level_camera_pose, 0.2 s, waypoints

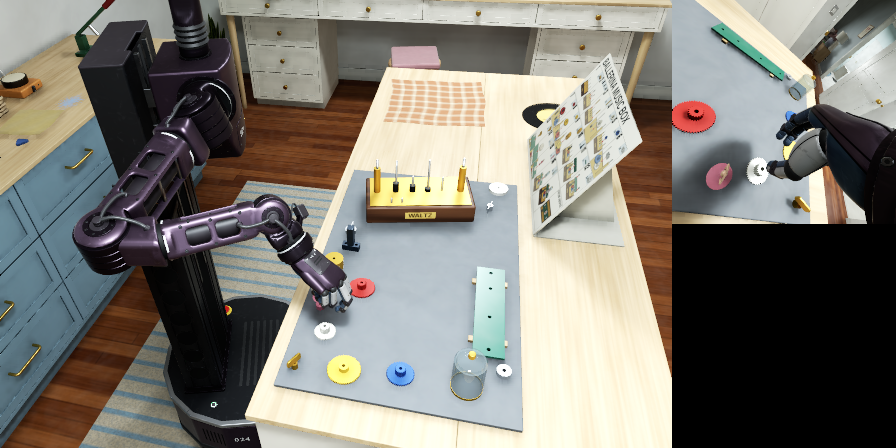R -44 736 671, 0 100 0, 87 0 -49, 30, tips 12 18 105, 20 61 105, 5 60 105, -9 34 55, -18 33 50. Base. Camera 1704, -3 64 77, 100 5 0
R489684418500600500587500451030t500500500i500500500m500500500r500500500l500500500 B500500500

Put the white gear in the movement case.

R486690416500600500588500452030i500501500
